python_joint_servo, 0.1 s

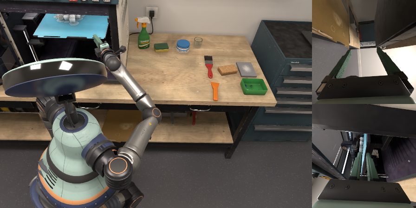R joints 85 -18 -61 79 -136 35 119, 395 346 816, 27 96 -1, 0 -1 -100, 14. L joints 3 40 -99 56 -101 -87 73, 251 278 168, 95 -31 -5, 4 -2 100, 80. Torso joints 115. Camera -155 -569 1488, 50 44 -74, 70 -71 5
right.servo_j([1.491, -0.312, -1.058, 1.379, -2.367, 0.606, 2.084])
right.gripper.move(0.014)
left.servo_j([0.045, 0.700, -1.727, 0.983, -1.759, -1.524, 1.274])
left.gripper.move(0.080)
torso.move(0.115)

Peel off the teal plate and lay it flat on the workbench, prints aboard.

right.servo_j([1.495, -0.317, -1.059, 1.362, -2.359, 0.597, 2.074])
